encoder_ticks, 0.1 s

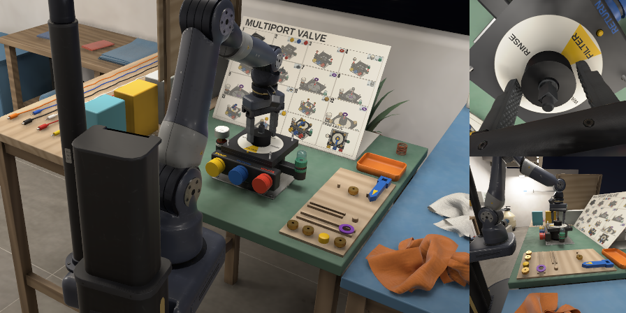R joints 11 26 89 0 65 116, 480 -85 130, 0 0 -100, -80 60 0, 65. Torso joints 479. Base. Camera -966 -470 870, 84 27 -48, 32 -95 4
2179,2349,3056,2047,2785,3365,65,479,0,0,2048

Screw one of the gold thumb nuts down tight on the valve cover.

2178,2325,3028,2047,2838,3365,65,479,0,0,2048
